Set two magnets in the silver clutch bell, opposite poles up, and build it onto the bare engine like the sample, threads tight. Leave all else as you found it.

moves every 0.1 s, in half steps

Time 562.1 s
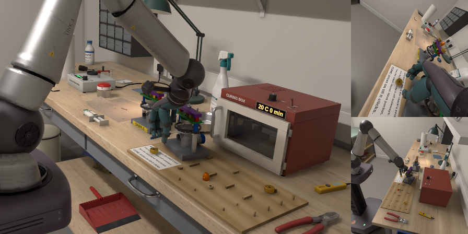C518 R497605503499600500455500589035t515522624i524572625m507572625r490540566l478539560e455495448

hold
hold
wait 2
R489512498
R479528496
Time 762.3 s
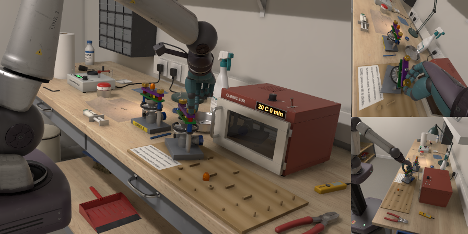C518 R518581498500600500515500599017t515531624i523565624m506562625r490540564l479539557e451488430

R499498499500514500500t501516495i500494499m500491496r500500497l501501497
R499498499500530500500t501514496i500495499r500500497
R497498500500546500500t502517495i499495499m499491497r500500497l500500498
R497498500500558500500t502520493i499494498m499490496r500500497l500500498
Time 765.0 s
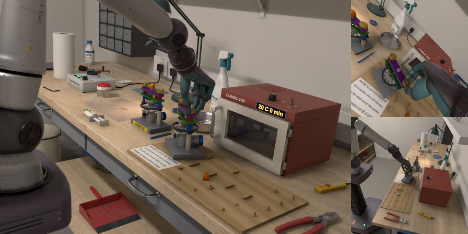C518 R518581497500600500570500571014t513533624i524564625m505559625r490543556l478542551e438486430

hold
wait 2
Rt511521492
hold
hold
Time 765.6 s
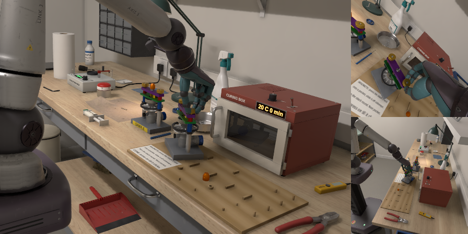C518 R518581497500600500573500568014t513533624i523564625m505559625r490543556l478542551e438486430

R497500503500514500500
R497500503500526500500
R497500503500526500500
R496498504t512521492i498489496m500494497
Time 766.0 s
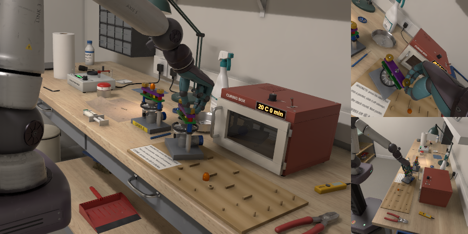C518 R518581497500600500580500560013t513533624i523564625m505558624r490543556l478542551e436486432

hold
hold
Rt513521492m500497499
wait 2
Rt506511497i499494498m500499499
Rt499500500i500499500m500500499
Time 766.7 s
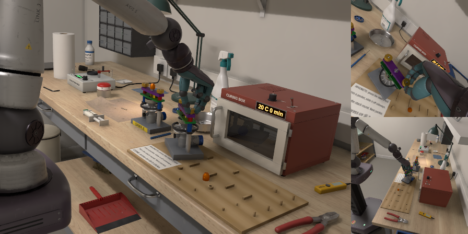C518 R518581497500600500581500558013t514533624i523565625m505556624r490543556l478542551e436486432

Rt500498500i500502500m500502500
Rt501496500i500504500m500504500
Rt503492500i500509500m500512501r500499502l500499501
Rt503492500i501506501m501513501r501496503l501497503
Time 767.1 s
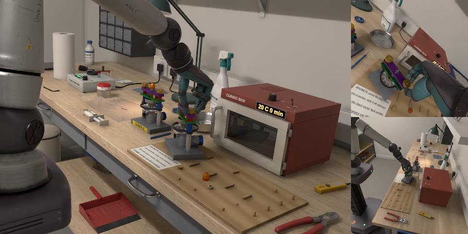C518 R518581498500600500581500558025t513527624i523570625m505563624r490543556l478542551e435486433

Ri501500501m501510501r500499505l500499504
Rt501499500i501498500m501503500r500499504l500499503
Ri500498500r500501505l500501504
Rm500499500l501499504
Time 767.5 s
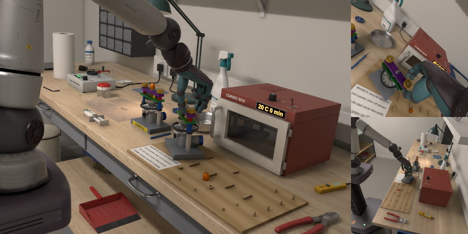C518 R518581498500600500581500558034t515522624i524571625m506572625r490541562l478540556e435486433

Rr500500503l501499504
hold
Rr500499501
Rr500499501
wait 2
R498500496
Rt500504500i500495500m500496500
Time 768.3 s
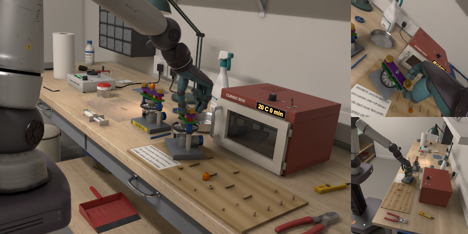C518 R518581498500600500581500558033t515523624i524570625m506571625r490540566l479539560e435486433

hold
R498498496i500495500m500495500
Rt500503500i500495500m500496500
Ri500495500m500496500
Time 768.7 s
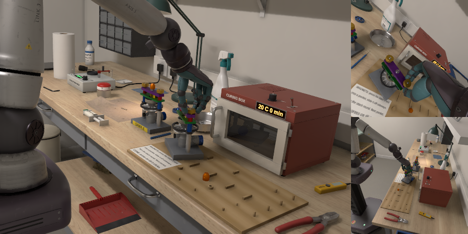C518 R518581498500600500581500558022t515527624i524564626m506565625r490540566l479539560e435486433

Rt500503500i500499499m500495500
Rt500503500i500500499m500495500
Rt500503500m501500500
Rt500504499i499496499m500498499
Rt501514496i498490498m499493497r500501498l500501498
Rt502523492i498486496m499487494r500500497l501500497
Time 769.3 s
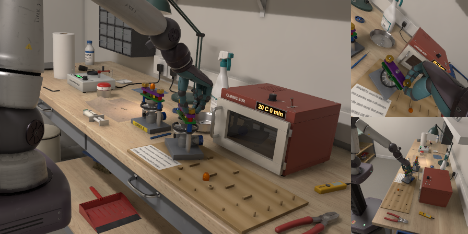C518 R517581498500600500581500558017t515531624i524563625m506562625r490540565l479539558e435486433

Rt502521493i498488496m500489495r500500497l501500497
Rt502516495i499491497m500492496r500500497l501501497
R497498497500510500500r500500497l501500498
R497498497500520500500r500500497l500500498
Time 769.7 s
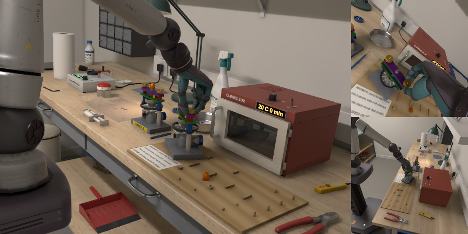C518 R518581498500600500582500557016t515531624i524562625m506561625r490540561l479540555e435486433

R497498497500526500500r500500497l500500498
R499498499501528499500t502518494i498490497m500490496l500500498
R500498497501522499500t503520492i498488496m499489495r500501498l500501498
Rt504523491i497487495m499487494
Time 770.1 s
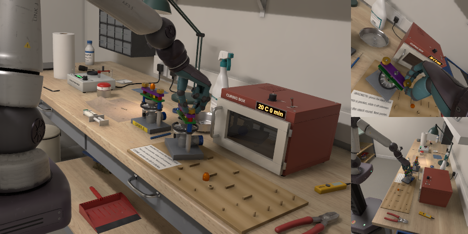C518 R517581498500600500589500545016t513531623i525562625m506562625r490541558l479540552e432487435

Rt505523491r500501498l500501499
Rt506523492i497488496r499501499l500501499
hold
hold
R498498496500514500500t507523491r500502499
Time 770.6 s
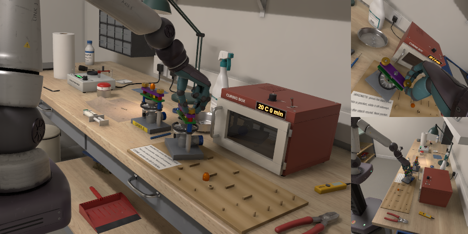C518 R517581498500600500590500543016t513531623i524562625m506562625r490542557l478541551e432487436

R498498496500526500500
R498498496500524500500
R500498497500516500500
hold
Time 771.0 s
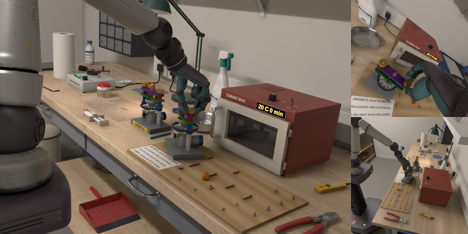C518 R517581498500600500594500533015t512532623i524562625m506562625r490543556l478541551e430487439

hold
Rt509522491i497487495
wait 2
R498498496500514500500e485506522
R498498496500526500500t510523491m500489495
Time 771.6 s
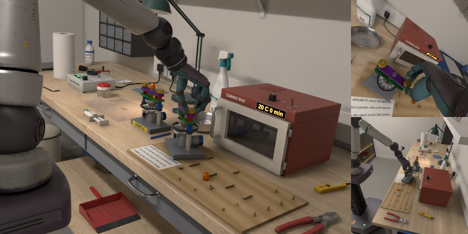C518 R517581498500600500595500531015t512531623i524562625m506561624r490543556l478541551e429488440

R500498497500526500500
hold
hold
hold
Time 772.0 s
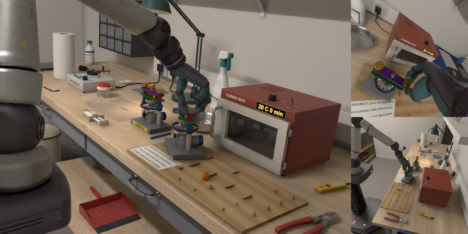C518 R518581497500600500598500521015t513531623i524563625m506560624r490543556l478541551e426489444

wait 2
Rt505512497i499492498m500495498
Rt501500500i500499500m500499500
R497498500t500498500i500502500m500502500
Rt501496500i500504500m500504500
Rt502492500i500509500m500510500r500499502l500499502
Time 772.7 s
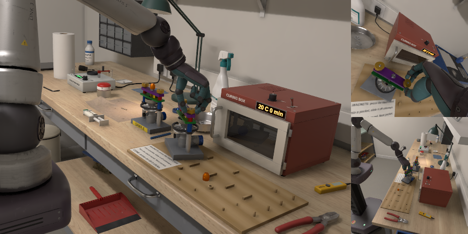C518 R517581498500600500598500520022t513527623i524566625m506564624r490543556l478541551e426489444

Rt502492501m500511501r500497503l500499504
Rt501495501r500499505l500499503
Rt501499501m500503501r500499503l501499505
R501488496t501500500r500500502
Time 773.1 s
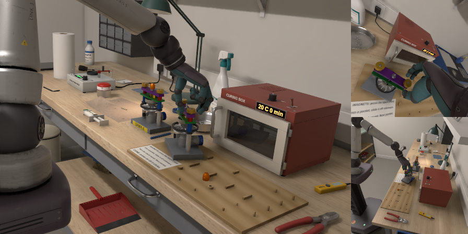C518 R517581498500600500598500520037t514521624i524572625m506573626r490541561l478540557e426489444

R500472497m500499500r500500502l501499504
R497460509500490500500r500500502l500500502
R491460533500470500500r500500502
R486470558500448500500r500500502
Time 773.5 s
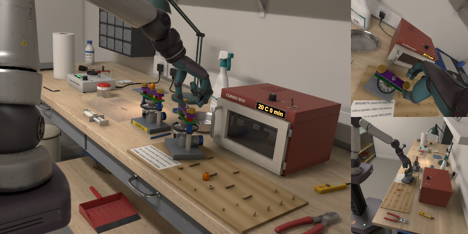C518 R517576501500600500596500528036t515521624i524573625m506572625r490541563l478539559e427488441

R483482580500428500500r500500502
R482490593500418500500r500500502
R482494595503414500500
R483504583503426500500
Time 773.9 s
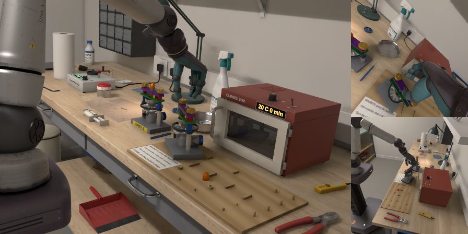C518 R514575515500600499575501566036t515521624i524573625m506572625r490541566l478539559e434488440

R488518557503448500500
R493528531503470500500
R496536513
R497530503
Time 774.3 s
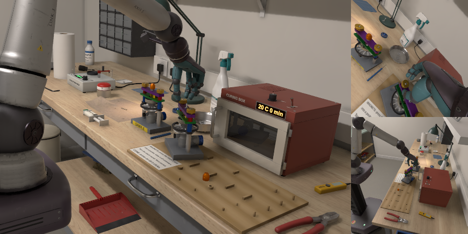C518 R512579521500600500562500578036t515521624i524573625m506572625r490541566l478539559e441489441

R499520499
hold
hold
hold
hold
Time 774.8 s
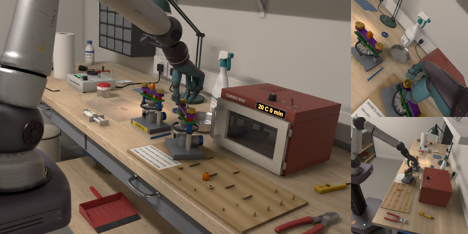C518 R512581521500600500562500578036t515521624i524573625m506572625r490541566l478539559e442489442

R496498496
R494498497t500504500i499494500m500495500
R494498497
Rt500504500i500494500m500495500
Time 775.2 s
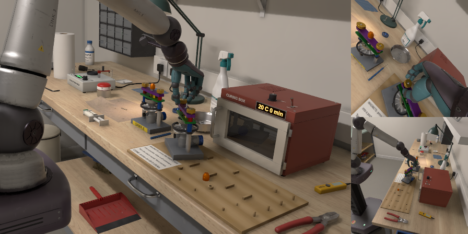C518 R512581521500600500562500579028t515525624i523567626m506568625r490541566l478539559e441489442

Rt500504500i500494500m500495500
Ri500495500m500495500
Rt500504500i500494500m500494500
Rt500504500i500499499m500500499
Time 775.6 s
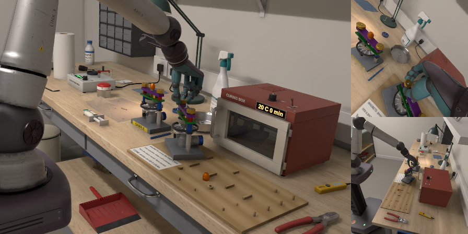C518 R512581522500600500562500578020t515529624i524563626m506564626r490541566l478539559e441489442

Rt500504500i500500499
Rt500503499i499495499m500495498
Rt501512496i498489497m500489497r500500498l501500498
Rt502520493i498485496m500485495r500500497
Rt502523492i498485495m499486494r500500497l501500497
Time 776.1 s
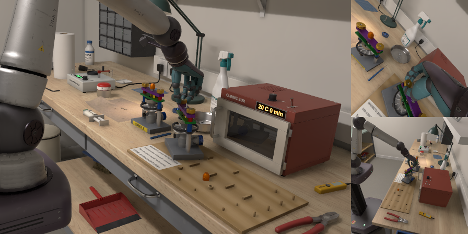C518 R512581522500600500562500578016t515531624i524561625m506563625r490541564l479539558e441489442

R500498494500502500500t502524491m499486494r500500497
R500498494500510500500r500500497l500500498
R498498496500522500500m500486494r500500497l500500498
R498498496500530500500r500500497l500501498
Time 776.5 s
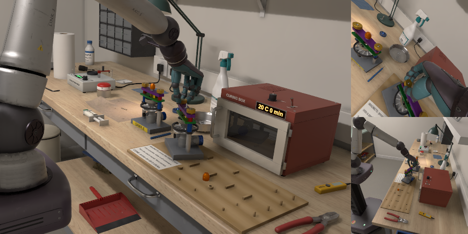C518 R512581522500600500567500574015t515532624i525560625m506563625r490541560l479540555e440489443

R498498496500532500500
R500498494500524500500r500501497l500501498
hold
hold
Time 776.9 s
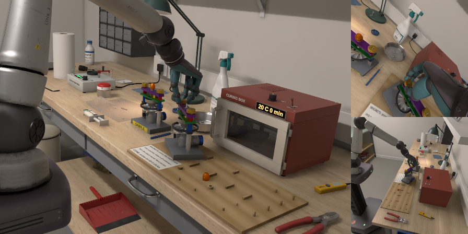C518 R511581522500600501575500566015t513532623i525559625m506564626r490541557l478541552e436490445

Rt506523491m500484493r499501499l500501498
hold
hold
R500498494500514500500
R500498494500526500500
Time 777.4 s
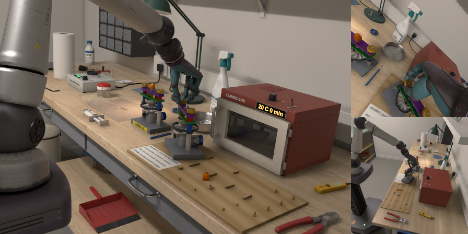C518 R512581522500600501577500564015t513532624i525560625m507563626r490542556l478542551e435490446

R500498494500526500500t507523491i496486495r500501500
hold
hold
hold
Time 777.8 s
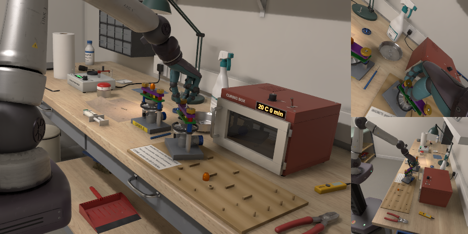C518 R512581522500600501583500556015t513532623i525560626m507564626r490543556l478542551e432491448

Rt509524491
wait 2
R500500494499514501500
R500500494499526501500
R500498494499526499500
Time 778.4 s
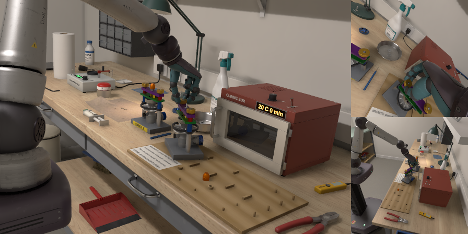C518 R512581522499600501586500551015t513531624i525560626m507564626r490543556l478542551e431492450

Rt510524491m498484493
R500498494
hold
hold
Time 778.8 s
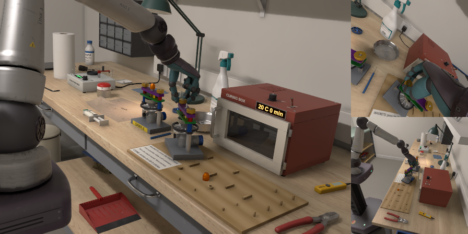C518 R512581522500600501589499546011t522535623i524558625m506564626r490543556l478542551e428493452

Rt499519492m499483492
Rt494515494m499483492
hold
Rt494511496i498491496m500487494
Rt499504499i499497499m500495499
Rt501499500i500501500m500501500
Rt501498500i500503500m500503500
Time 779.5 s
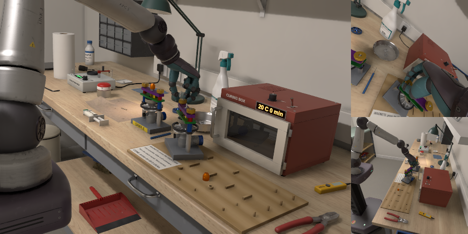C518 R512581522501600501589499545010t525537623i524559625m506564626r490543556l478542551e428493452

Rt500496500i500504500m500504500
Rt494486501i500512499m500509499r500498503l500498504
Rt490483501i499513499m500507499r500497504l500499503
Rt491490501m500503499r500498506l501498505
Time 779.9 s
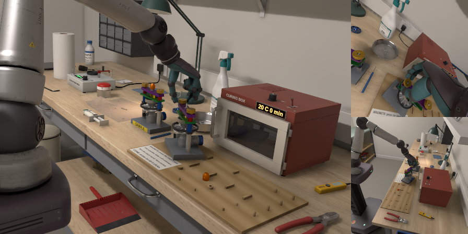C518 R512581521500600500589500545033t520524623i524571625m506573625r490541559l478540553e428493452

Rt495497501i500502500l501499503
Ri500498501
Rr500500502l500500502
Ri500498500r500500502
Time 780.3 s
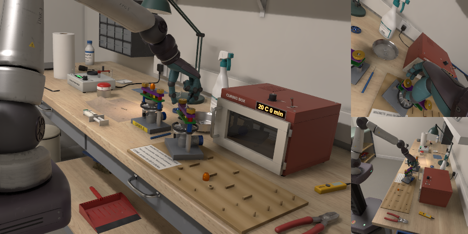C518 R512581521500600500589500545037t516521624i524573626m506573625r490540564l478539557e428493452

R500496497r500500502l500500502
R500480497r500500502
R500462492501502501500t499504500i500496500m500496500l501500502
R506452467501516501500t500507499i500497500m500497500l501500501
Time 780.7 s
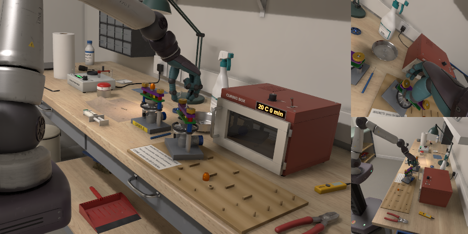C518 R512578521500600500590500544032t515523624i524570625m506571625r490540566l479539559e428492451

R512452435500534500500t500503500i500497500m500497500e470494480
R522464395500562500500t500508498i500496499m500496499r500500499l500500499e454500490
R528478365500586500500t500499500i500501500m501500500r501500500l500499500
R535488343500600500500t500508498i499496499m500496499r500500499l500500499
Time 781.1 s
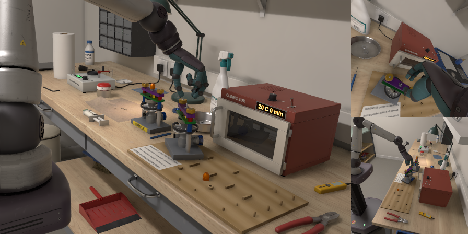C518 R515573508500600501598500519024t515529623i524567625m506568625r490540566l479539559e422491449

R539496333500606500500t500496501i500501501m500501501r500500501l500500501
R538500330499610499500
R536508333499608499500
R531536350499596499500
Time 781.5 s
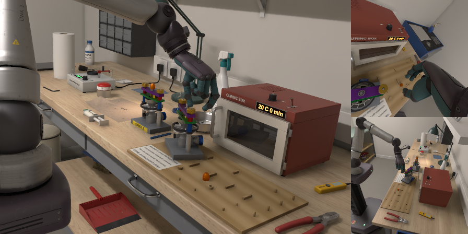C518 R522573479500600501589500455028t515526624i524568626m506568625r490540566l478539560e417495454

R526570373497580500500
R518606413499552501500
R511630450
R505634474
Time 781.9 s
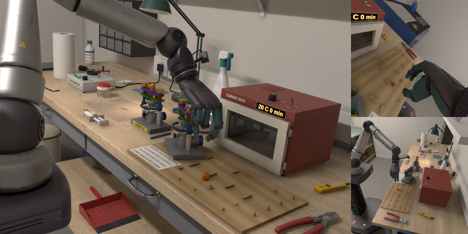C518 R525590467500600500573500432028t515525624i524568626m506568626r490540566l478539560e422502466

R501624487
R498596493
R498568496
R498540496
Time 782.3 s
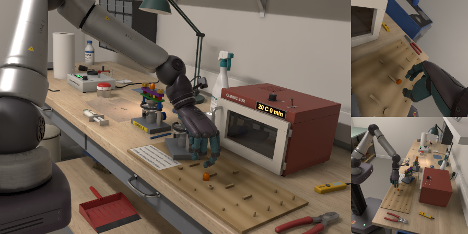C518 R525605466500600500573500431028t515525624i524568626m506568626r490540566l478539560e426508474

hold
hold
hold
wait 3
Re505494494
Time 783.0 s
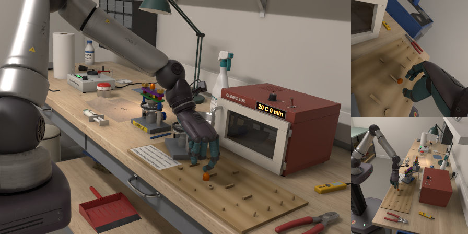C518 R525607466500600500573500432028t515525624i524568626m506568626r490540566l478539560e427509475

Re518476475
R500500497e531462458
Re541454445
Re545454441
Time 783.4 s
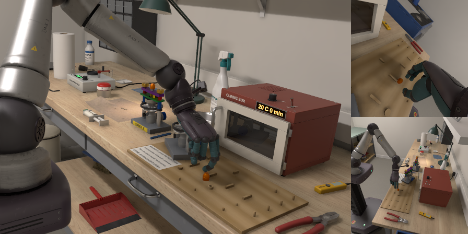C518 R525607465500600500573500431028t515525624i524568626m506568626r490540566l478539560e431505470

Re548456438
Re549460439
Re550464438
Re549470439
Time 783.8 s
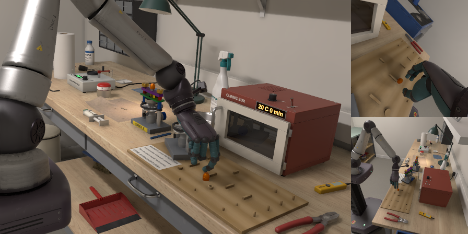C518 R525607465500600500573500431028t515525624i524568626m506568626r490540566l478539560e438498461

Re549474439
Re550478440
Re546482445
hold
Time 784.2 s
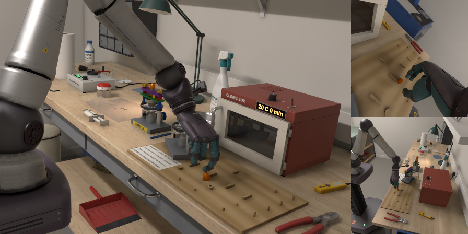C518 R525607465500600500573500432028t515525624i524568626m506568626r490540566l478539560e446494451

hold
hold
R499498499
hold
hold
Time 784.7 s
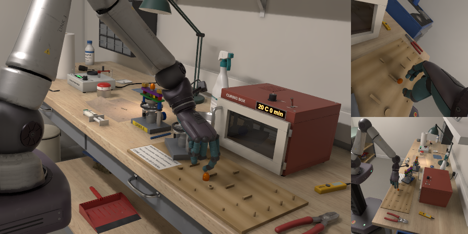C518 R525607466500600500573500432028t515525624i524568626m506568626r490540566l478539560e448494449

R513510501
R524520503
R527532503
R520536502
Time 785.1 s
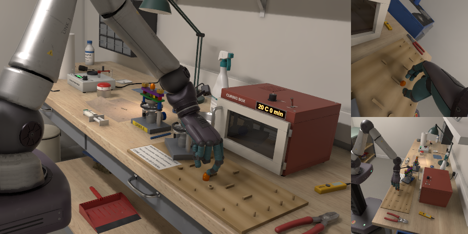C518 R527609466500600500573500432028t515525624i524568626m506568626r490540566l478539560e451496451

R510536501
R504534498
R501524499
Rt500505500i500494500m500495500
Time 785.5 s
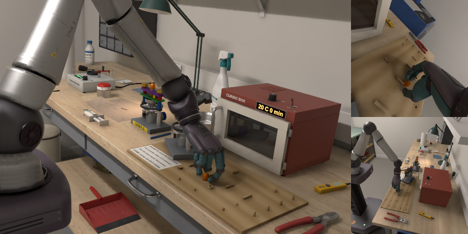C518 R529615467500600500573500432028t515525624i524568626m506568626r490540566l478539560e453498455

hold
Rt500505500i500493500m500494500
Rt500504500i500493499m500494499
Rt500504500i500492499m500494500
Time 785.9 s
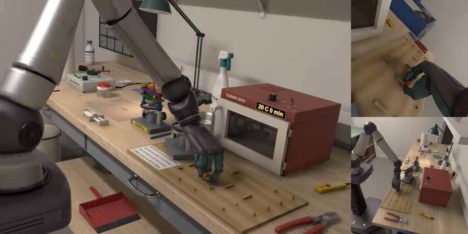C518 R529615467500600500573500432014t515531624i524560626m506560625r490540566l478539560e453499456

Rt500504500i500493499m500495500
Rt500499500i500496500m500501500
Rt500504498i499499499m500498498r500500499l500500499
Rt500509497i499497498m500496497r500500497l501500497
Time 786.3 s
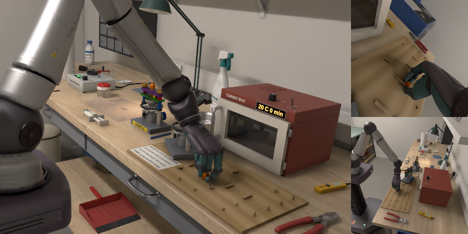C518 R529615467500600500573500432012t515532624i524557626m506559625r490540566l478539559e453499456

Rt501509498i499498499m500497499
R498496496t500506499r500500497l501501497
R500484497r500500497l500500497
R500468497i499497499r500500497l500500498
